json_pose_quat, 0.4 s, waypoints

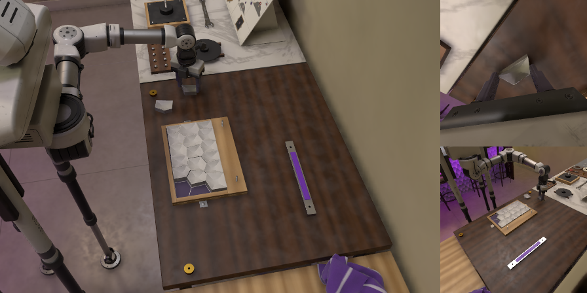R 558 428 26, 1 1 -100, 89 -45 0, 63. Base. Camera 574 -752 1154, 5 62 -78, 100 -8 0
{"arm": {"position": [0.558, 0.428, 0.026], "rotation": [0.001, -0.852, -0.523, -0.004], "gripper": 0.063}, "base": [0.000, 0.000, 0.000]}

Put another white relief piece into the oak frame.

{"arm": {"position": [0.557, 0.423, 0.056], "rotation": [0.000, -0.854, -0.520, -0.004], "gripper": 0.054}}
